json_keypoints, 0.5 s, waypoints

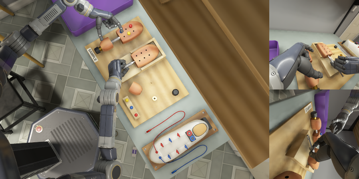R 575 88 67, 73 -3 -69, 5 100 0, 3, tips 16 34 124, 17 59 125, 6 45 62, -11 43 56, -22 42 51. L 599 239 132, -15 -80 -58, -98 18 0, 59, tips 15 3 124, 15 -97 125, 6 -44 74, -10 -40 66, -21 -39 60. Base. Camera 421 -196 1329, 10 13 -99, 83 -56 1
{"right": {"points": [488.0, 92.4, 149.2, 574.7, 76.6, 66.9, 575.9, 100.1, 67.0], "thumb": [16.5, 33.6, 124.2], "index": [16.6, 59.0, 125.3], "middle": [6.2, 45.2, 62.3], "ring": [-10.5, 43.3, 56.3], "little": [-21.9, 41.7, 50.8]}, "left": {"points": [616.6, 335.2, 201.1, 560.2, 245.8, 131.8, 637.9, 231.5, 132.0], "thumb": [15.0, 3.5, 124.4], "index": [15.4, -97.3, 125.1], "middle": [6.1, -43.9, 74.0], "ring": [-9.9, -40.2, 66.1], "little": [-21.5, -38.9, 59.8]}, "base": [0.0, 0.0, 0.000]}

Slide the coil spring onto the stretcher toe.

{"right": {"points": [496.8, 91.1, 149.1, 583.7, 77.2, 66.9, 584.7, 97.2, 67.0], "thumb": [17.0, 49.7, 119.2], "index": [18.7, 43.0, 119.3], "middle": [6.2, 45.2, 62.2], "ring": [-10.7, 43.5, 56.2], "little": [-21.2, 41.1, 50.8]}, "left": {"points": [616.1, 334.4, 202.3, 560.0, 245.7, 131.9, 637.6, 231.6, 132.1], "thumb": [15.2, 3.4, 124.0], "index": [15.6, -97.1, 124.8], "middle": [5.9, -43.5, 74.9], "ring": [-10.1, -39.7, 65.7], "little": [-21.1, -38.8, 60.3]}, "base": [-0.1, -0.1, 0.000]}
